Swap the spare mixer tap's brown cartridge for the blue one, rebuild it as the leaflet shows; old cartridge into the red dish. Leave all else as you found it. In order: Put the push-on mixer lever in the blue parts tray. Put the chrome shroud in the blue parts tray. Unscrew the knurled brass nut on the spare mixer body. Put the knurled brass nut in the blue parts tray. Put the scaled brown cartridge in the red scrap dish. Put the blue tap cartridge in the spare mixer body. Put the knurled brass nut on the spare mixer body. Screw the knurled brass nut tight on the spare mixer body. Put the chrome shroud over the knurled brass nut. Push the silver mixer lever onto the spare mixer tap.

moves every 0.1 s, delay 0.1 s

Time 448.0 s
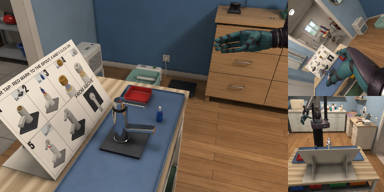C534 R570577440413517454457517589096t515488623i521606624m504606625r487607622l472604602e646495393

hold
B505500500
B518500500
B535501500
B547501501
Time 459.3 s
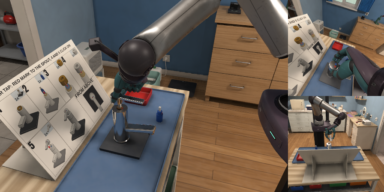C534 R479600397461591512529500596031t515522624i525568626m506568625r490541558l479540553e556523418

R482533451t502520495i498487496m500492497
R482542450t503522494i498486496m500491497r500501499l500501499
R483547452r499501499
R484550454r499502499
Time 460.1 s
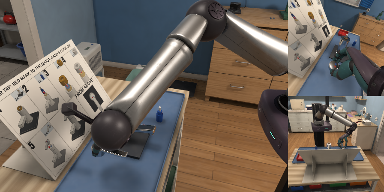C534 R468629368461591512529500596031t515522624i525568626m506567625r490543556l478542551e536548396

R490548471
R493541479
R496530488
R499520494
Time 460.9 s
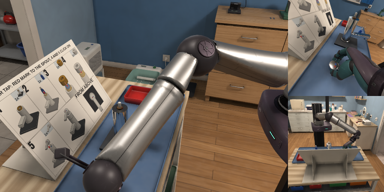C534 R465645360461591512529500596031t515522624i525568626m507567625r490543556l478542551e532562386

Rt501511498i498493499m500496499
R501501501t499500500i500499500m500499500
Rt500498500i500502500m500502500
Rt500496500i500504500m500504500
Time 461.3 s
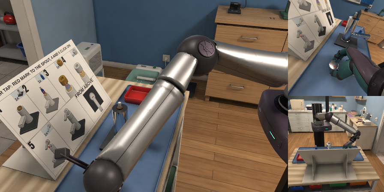C534 R465645360461591512529500596034t515520624i525569626m507568625r490543556l478542551e532562386

R501500501t500491500i500512499m500512500r500499502l500499501
Rt500483500i499519499m500519500r501496504l501497503
Rt500488500i499515499m500515500r500499505l500499504
Rt500494500i499507500r500499503l501499503
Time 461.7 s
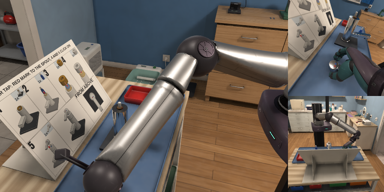C534 R465646360461591512529500596064t515507625i524586625m507585626r490540559l478539554e532562386

Rr500500506l500501504
Rl501499504
Rr500499505l501499504
Rr500500502
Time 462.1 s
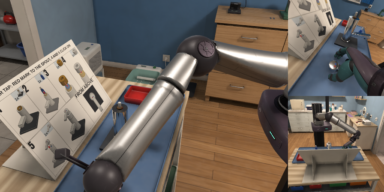C534 R465646360461591512529500596066t515506625i524587626m507587625r490540566l479539559e532562386

R501493501
R501483501
R502467502
R502449503
R503434507
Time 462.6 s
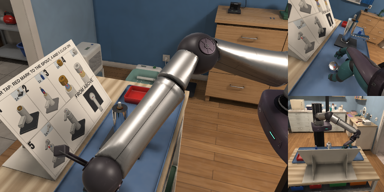C534 R465640360461591512529500596066t515506625i524587626m507587625r490540566l479539559e533558387

R505427512
R509427521
R512430529
R516437540
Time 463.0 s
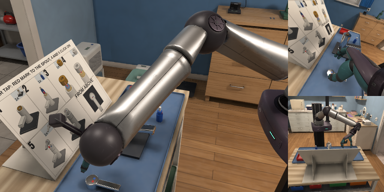C534 R466618364461591512529500596066t515506625i524587626m507587625r490540566l479539559e538544393

R520447550
R524460560
R526474567e532464552
R527487568e532471550
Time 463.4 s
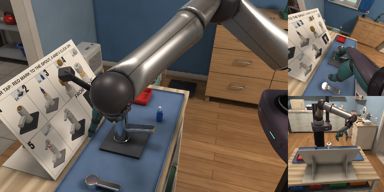C534 R472602379460591512529500596066t515506625i524587626m507587625r490540566l479539559e547530408

R526498566
R523505556
R519508545
R513507530
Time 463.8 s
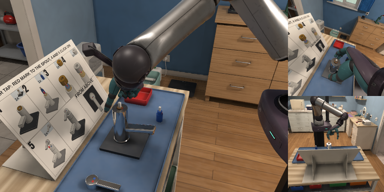C534 R479602398460591512529500596066t515506625i524587626m507587625r490540566l479539559e556523420

R508504517
R504501508
hold
hold
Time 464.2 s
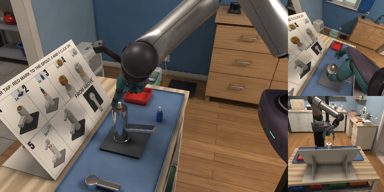C534 R482603404461591512529500596066t515506625i524587626m507587625r490540566l479539559e558522423

hold
R501508501t500505500i500495500m500495500
R501517502500499500500
R501525502m500495500
R500527502t500504500i500495500m500495500
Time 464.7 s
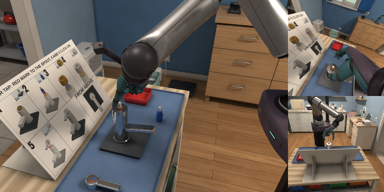C534 R482606404461591512528500596058t515510625i524583626m507583625r490540566l479539559e557524423

R501526501t500504500i500495500m500495500
R501524501t500504500i500495500m500495500
R501519501t500504500i500495500m500495500
R501513501t500504500i500495500m500495500
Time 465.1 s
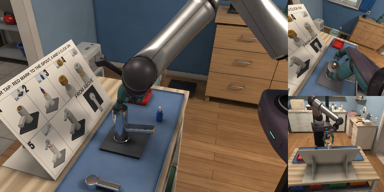C534 R482614405461591512528500596049t515514625i524577626m507578626r490540566l479539559e554527423

Rt500499500i500494500m500495500
Ri500494500m500498500
Rt500505499i499498499m500498499
R501501500t500515498i499496499m499495498r500500498l500501498
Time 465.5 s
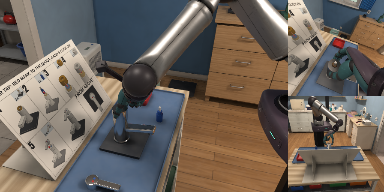C534 R482617405461591512528500596045t515513625i524573626m507574626r490540566l479539559e553528423

Rt501523496i498492498m499491497r500500497l501500497
R501500500t501523496i499490498
R502496500t501523496i499488498m500489497r500500497l501500497
R502491501r500500497
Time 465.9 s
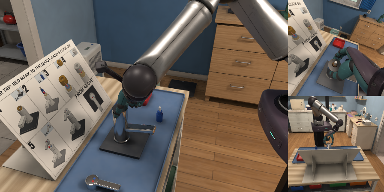C534 R482617405461591512528500596042t515517624i524573625m506574625r490540563l479539557e553528423

R502478501l500500498
R501464501r500500497l500500498
R501454500
R501451499
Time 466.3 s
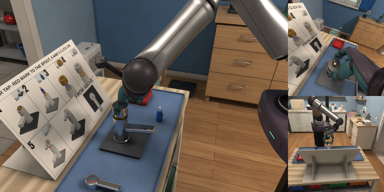C534 R482610405461591512528500596042t515517624i524573625m506574625r490540560l479539554e557524423

R504458492t502522495r500501498l500501498e513486497
R507470483
R512492470
R515510459r499501498l500501499
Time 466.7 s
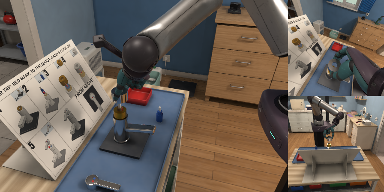C534 R483598402461591511528500596042t515517624i524573625m506574625r491541558l479540552e560520421

R518528452
R518539451
R518547453r500502499l500501500
R518551455
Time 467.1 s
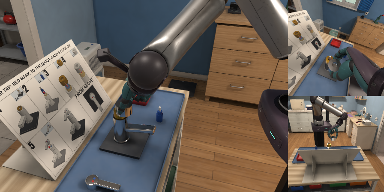C534 R487606387461591512528500596042t515517624i524573626m506574625r490542556l478541551e553525414

R517555459
R515557463
R513559468
R511560474e473540477
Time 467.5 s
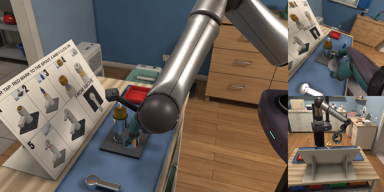C534 R492623374461591512528499596042t515517624i524573626m506574625r490543556l478542551e544534405

R508555481
R506548489
R504535495
R503523498
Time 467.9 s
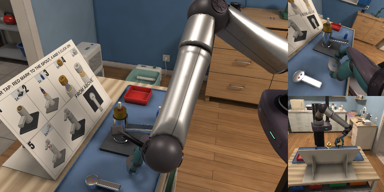C534 R494640368461591512528499596042t515517624i524573626m506574625r490543556l478542551e538545400

R502512500
hold
hold
hold
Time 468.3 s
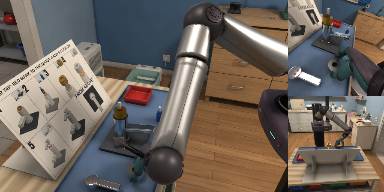C534 R495645368461591512528500596043t515516624i524573626m506574625r490543556l478542551e537547399

Rt501511499i499494499m500494499
Rt499500500i499500500m500499500
Rt500498500i500502500m500502500
Rt500496500i500504500m500504500
Rt500493500i500511500m500509500r500499502l500499501
Ri500509500m500509500r500496503l501497503
Rt500497500m500506500r500499505l500499504
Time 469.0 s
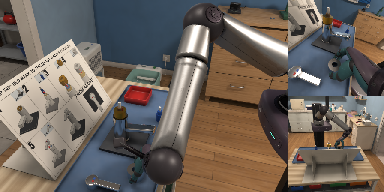C534 R495645368461591512528500596058t515509624i524583626m506582625r490542557l478541552e537547399

Rt500501500i500501500m500502500r500499503l500499503
Rr500501505l500501504
Rr500499505l501499504
Rl501499504
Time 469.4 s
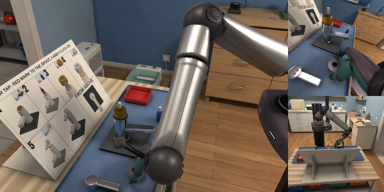C534 R495645368461591512528500596059t515510624i524584626m506584625r490541563l478540557e537547399

Rr500500502
Ri499500500r500500501
Rr500500501
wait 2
R501497501
R501491501e500493500
R501483501e500485500
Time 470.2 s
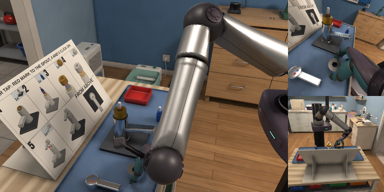C534 R495645368461591512528500596059t515510624i523584626m506584625r490540566l479539559e537546399

R501473501e500476500
R501467501e501471500
R501467500e501470500
R501469500e500471500
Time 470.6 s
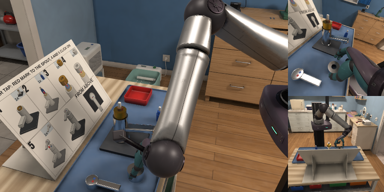C534 R495637368461591512528500596059t515510624i523584626m506584625r490540566l479539559e537538399

R501470500e500472500
R501471501e499473500
R501472501e499473500
R501476501e498475499
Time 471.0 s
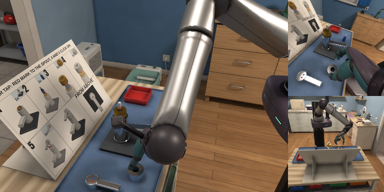C534 R495628368461591512528500596059t515510624i523584626m506584625r490540566l479539559e537529399

R501483501e498482498
R501491501
hold
hold
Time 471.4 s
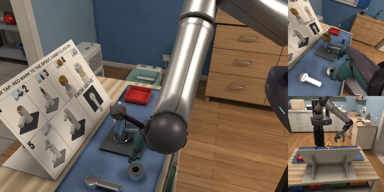C534 R495623368461591512528500596059t515510624i523584626m506584625r490540566l479539559e537525399

hold
R498492509499503499500t500499500
R494485518497506496500
R489478531495511492500
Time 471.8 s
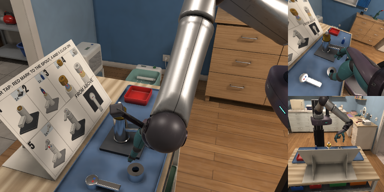C534 R494621369462592512530500595059t515510624i523584626m506584625r490540566l479539559e537524401

R485475540493515489500
R483475545492518487500
R482476547491519486500
R482477547491519486500
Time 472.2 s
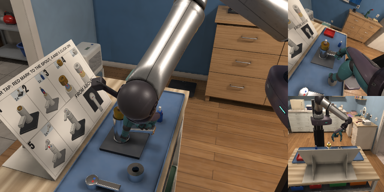C534 R489614382476597510546502589059t515510624i523584626m506584625r490540566l479539559e539522411

R483478548491519486500
R483479548492519486500
R483480548492518487500
R485482542493514489500e498507507
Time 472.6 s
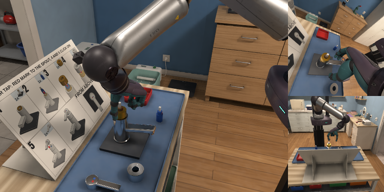C534 R484608396492600504564502577059t515510624i523584626m506584625r490540566l479539559e540524418

R489486534495511493500e498504502
R493490521497506496500
hold
hold
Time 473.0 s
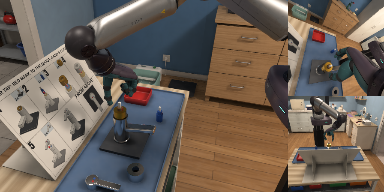C534 R481604405499600500571501571059t515510624i523584626m506584625r490540566l479539559e539525419

hold
hold
R501509501t500505500i500496500m500495500
R501518501501500500500
R501526502i500496500m500495500
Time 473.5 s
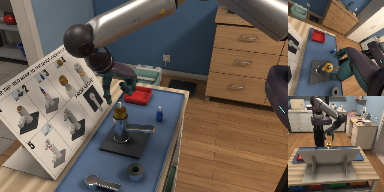C534 R481605405499600500571501571055t515511624i523582626m506582625r490540566l479539559e539526419

R500529502t500504500i500495500m500495500
R501527502t500504500i500495500m500495500
R501524501t500504500i500495500m500495500
R501519500t500504500i500494500m500495500
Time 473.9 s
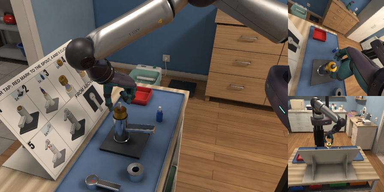C534 R481614405500600501571500570044t515517624i523576626m506575625r490540566l479539559e537531419

R501513500t500504500i500494500m500495500
R501508500t500504500i500494500m500495500
Rt500499500i500494500m500499500
Rt500505499i500497499m500497499
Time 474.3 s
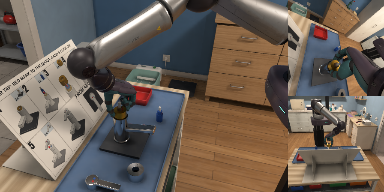C534 R481618405500600501571500571037t515519625i523570626m506571626r490540566l479539559e536533419

Rt501518496i499492498m500492497r500500498l500501498
Rt502529492i499487496m499487495r500500497l501500497
Rt502529492m499487495
R501499501500495500500t501521495i499489497m500490497r500500497l501501497
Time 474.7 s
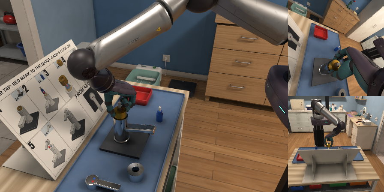C534 R481618405500600501571500570033t516521624i524569625m506570625r490540563l479539557e536533419

R502499501500488500500r500500497l501500498
R502499501500482500500l500500498
R502499501500477500500r500500497l500500498
R501500501500473500500
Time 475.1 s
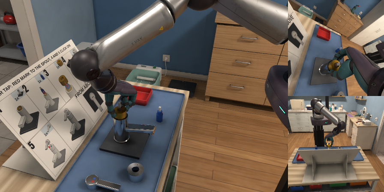C534 R481618405500600500559500580034t516521624i524569625m507570625r490540560l479539554e537530419

R501499501500468500500r500501497l500501498
R502499501500461500500t500525493i498488497m499489496l500501498
R502499501500455499500t501528492i498487497m499487496
R502499501500449499500t499531490i498485496m500486495r499501498l500501499
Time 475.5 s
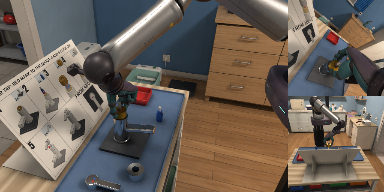C534 R481618405500600500525500597033t519521624i524568625m505569625r490541558l479541552e540524421

R501499501500445500500t497531490l500501499
R502499501500441500500
R502499501500439500500m500487495r500502499
R503499501501437500500
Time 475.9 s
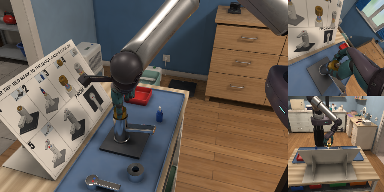C534 R480618405500600500465500594033t518521624i525567625m506569625r490542556l478542551e547516428

R503499502501437500500e532481535
R503499502500437500500
R503499503500437500500
R503499503500436500500
